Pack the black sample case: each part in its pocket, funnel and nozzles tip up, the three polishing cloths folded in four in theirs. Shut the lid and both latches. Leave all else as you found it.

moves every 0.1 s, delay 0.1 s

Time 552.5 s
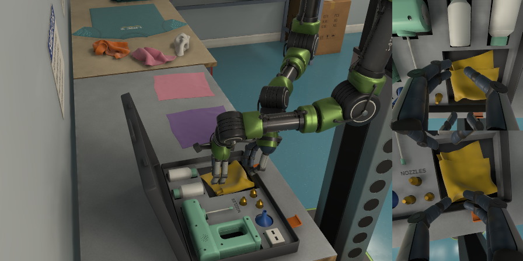C535 R543704494465594501479491597022t500480646i512518647m488519646e596638588 L514707485490599496486503599022t500521646i512481646m488481646e607637481

R510480521 L498490511
R509481520 L498491510
R509482519 L498491510
R507485516 L498493508
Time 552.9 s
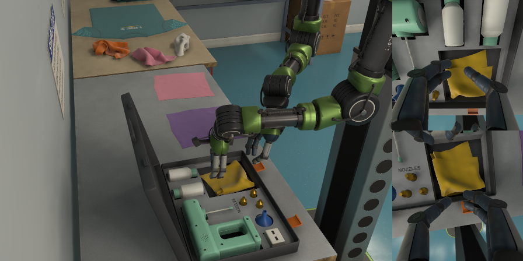C535 R546698501465594501479491597022t500480646i512518647m488519646e599638595 L513704488490599495486503599022t500521646i512481646m488481646e607637481

R506489512 L499494506
hold
hold
R501498501
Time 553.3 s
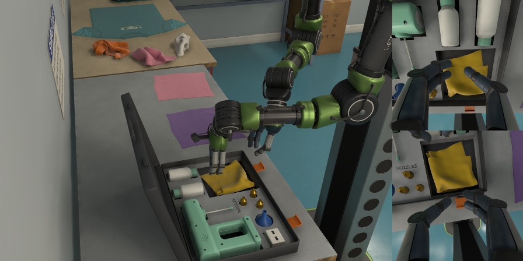C535 R547694505465594501479491597022t500480646i512518647m488519646e601638599 L513702490490599495486503599022t500521646i512481646m488481646e607637482

hold
hold
hold
R500499503499501500500t500492500i500509500m500508500
R498499507499502500500t500490500i500511500m500510500
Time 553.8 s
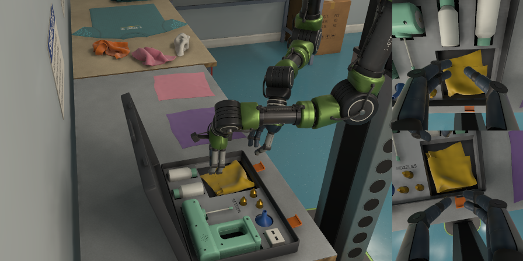C535 R547693505465594501479491597022t500480646i512519647m488519646e601638599 L513702490490599496486503599022t500521646i512481646m488481646e607637482

R496498513498504499500i500509500
R493498520497506497500
R490497528496509496500
R488496535495511495500 L501500501
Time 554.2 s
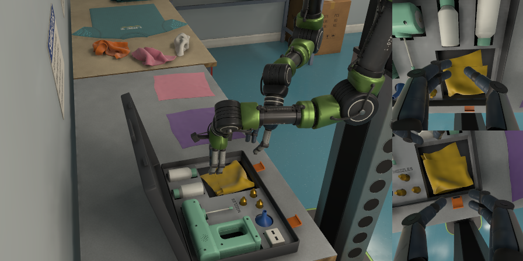C535 R546693510467594501483494598041t500470646i512529647m488528646e603638602 L513702490490599496486503599022t500521646i512481646m488481646e607637482

R485495543494513494500 L500502502499499499500
R483494547493515493500 L499504504497497498500
R481494550493516493500 L497508507493495496500
R481496550494517494500 L495512509490492495500
